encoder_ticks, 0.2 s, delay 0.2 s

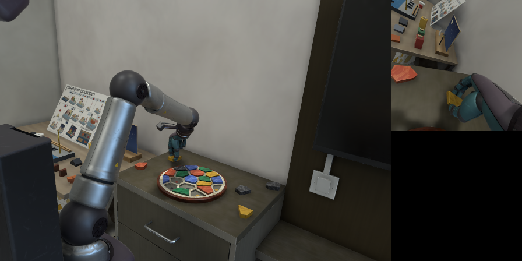R joints -3 31 -4 84 42 47 -74, 619 94 34, 0 0 -100, 65 76 0, 21, tips 15 28 124, 24 64 126, 6 64 125, -10 40 60, -21 40 54. Torso joints 533. Base. Camera -351 -512 548, 84 44 -32, 48 -87 6
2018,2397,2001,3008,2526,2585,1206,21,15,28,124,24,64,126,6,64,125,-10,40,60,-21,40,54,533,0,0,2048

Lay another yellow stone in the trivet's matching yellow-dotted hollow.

1965,2437,1862,2909,2492,2546,1500,7,17,41,121,23,57,124,6,57,122,-10,41,57,-21,41,52,533,0,0,2048
